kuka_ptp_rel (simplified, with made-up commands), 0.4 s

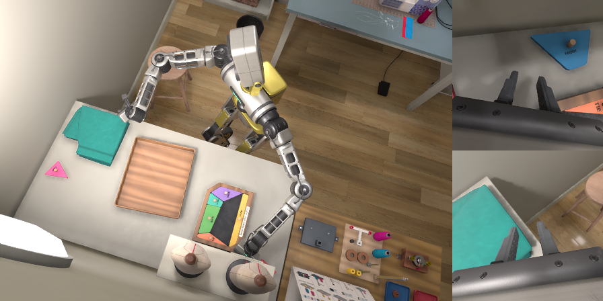R joints 79 32 -89 73 -136 104 115, 568 -332 110, 15 -68 -72, -97 -22 1, 33. L joints 21 77 -31 71 -104 38 8, 488 625 49, 60 18 -78, 29 -96 0, 33. Torso joints 394. Base. Camera 669 513 1648, -27 -23 -94, -83 55 10

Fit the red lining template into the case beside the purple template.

L: PTP_REL {A1 2.21, A2 -1.06, A3 -0.59, A4 -1.32, A5 -13.72, A6 5.35, A7 22.05}
